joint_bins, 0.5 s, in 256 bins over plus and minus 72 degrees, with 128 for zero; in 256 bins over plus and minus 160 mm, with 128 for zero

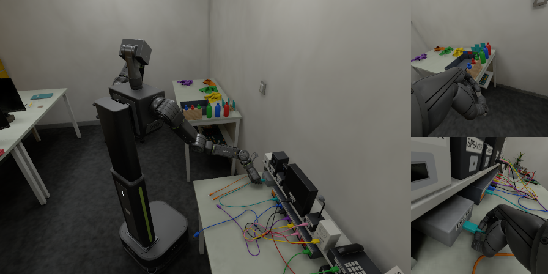R joints 30 5 63 59 -64 -50 101, 413 -618 10, 35 -29 -89, -63 -78 0, 2, tips 14 28 90, 15 48 91, 6 37 57, -8 35 50, -18 34 45. L joints 132 12 146 127 -70 -59 -120, 420 305 262, 4 -50 -87, -100 -9 1, 4, tips 15 -27 91, 15 -51 92, 6 -36 62, -8 -34 56, -18 -33 50. Torso joints 821. Base. Camera -590 -985 980, 66 53 -53, 63 -78 1

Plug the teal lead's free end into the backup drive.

128 128 128 128 128 128 128 37 128 127 127 127 130 128 128 128 131 128 127 130 127 129 129 128 128 128 128 128 128 128 12 128 128 128 128 128 128 128 128 128 128 128 128 128 128 128 128 128 128 128
